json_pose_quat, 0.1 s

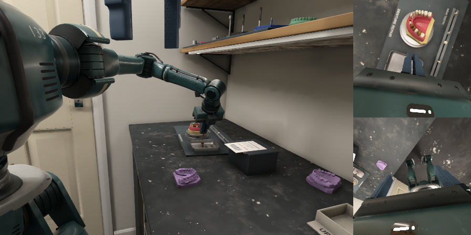R 350 46 374, 0 0 -100, 0 -100 0, 110. L 273 614 71, -28 41 -87, 79 61 4, 6. Base. Camera 482 -192 340, -37 90 -25, 92 38 1
{"right": {"position": [0.350, 0.046, 0.374], "rotation": [0.000, -1.000, 0.000, -0.001], "gripper": 0.110}, "left": {"position": [0.273, 0.614, 0.071], "rotation": [0.220, -0.421, -0.870, -0.128], "gripper": 0.006}, "base": [0.000, 0.000, 0.000]}

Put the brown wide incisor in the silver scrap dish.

{"left": {"position": [0.290, 0.601, 0.052], "rotation": [0.193, -0.439, -0.871, -0.102]}}
